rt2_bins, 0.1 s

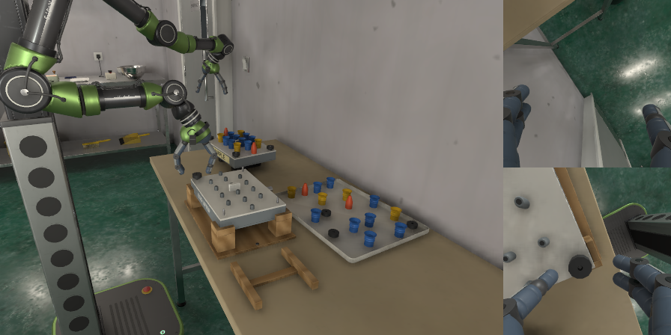R 292 -241 133, -9 0 -100, -93 36 8, 64, tips 0 -43 146, 12 38 147, -12 38 147. L 647 449 241, 0 0 -100, -77 64 1, 126, tips 0 75 145, 12 -74 147, -12 -74 147. Base. Camera -23 -1156 535, 45 80 -38, 87 -49 1

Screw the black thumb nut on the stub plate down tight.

0 124 130 130 132 131 123 36 128 125 129 128 132 128 128 131 129 128 128 128 128 128 128 0 128 128 128 128 128 128 128 128 128 128 128 128
